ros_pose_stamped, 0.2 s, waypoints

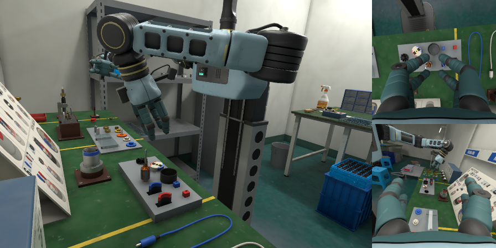R 449 -239 288, 2 100 -7, 98 -1 20, 112, tips 19 -66 131, 19 66 131, -19 66 131, -19 -66 131. L 462 223 173, -38 -3 -92, 10 99 -7, 15, tips 19 16 131, 19 -16 131, -19 -16 131, -19 16 131. Base. Camera 680 662 323, -55 -79 -26, -83 55 6
right_pose: {position: {x: 0.4487, y: -0.2391, z: 0.2878}, orientation: {x: -0.469, y: -0.561, z: -0.534, w: 0.424}}
right_gripper: {position: 0.1117}
right_thumb: {thumb_x: 0.0186, thumb_y: -0.0658, thumb_z: 0.1312}
right_index: {index_x: 0.0186, index_y: 0.0657, index_z: 0.1312}
right_middle: {middle_x: -0.0186, middle_y: 0.0657, middle_z: 0.1312}
right_ring: {ring_x: -0.0186, ring_y: -0.0657, ring_z: 0.1312}
left_pose: {position: {x: 0.4623, y: 0.2226, z: 0.1731}, orientation: {x: -0.054, y: -0.980, z: 0.025, w: 0.192}}
left_gripper: {position: 0.0155}
left_thumb: {thumb_x: 0.0186, thumb_y: 0.0160, thumb_z: 0.1310}
left_index: {index_x: 0.0186, index_y: -0.0157, index_z: 0.1309}
left_middle: {middle_x: -0.0186, middle_y: -0.0159, middle_z: 0.1311}
left_ring: {ring_x: -0.0186, ring_y: 0.0160, ring_z: 0.1311}
base: {forward: 0.0000, left: 0.0000, turn_left: 0.000}

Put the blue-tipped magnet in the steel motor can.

right_pose: {position: {x: 0.4479, y: -0.2390, z: 0.2881}, orientation: {x: -0.469, y: -0.562, z: -0.534, w: 0.424}}
left_pose: {position: {x: 0.4646, y: 0.2331, z: 0.1731}, orientation: {x: -0.011, y: -0.982, z: -0.001, w: 0.190}}
left_gripper: {position: 0.0162}
left_thumb: {thumb_x: 0.0186, thumb_y: 0.0158, thumb_z: 0.1314}
left_index: {index_x: 0.0186, index_y: -0.0160, index_z: 0.1310}
left_middle: {middle_x: -0.0186, middle_y: -0.0160, middle_z: 0.1312}
left_ring: {ring_x: -0.0186, ring_y: 0.0161, ring_z: 0.1312}
base: {forward: 0.0001, left: 0.0000, turn_left: 0.000}
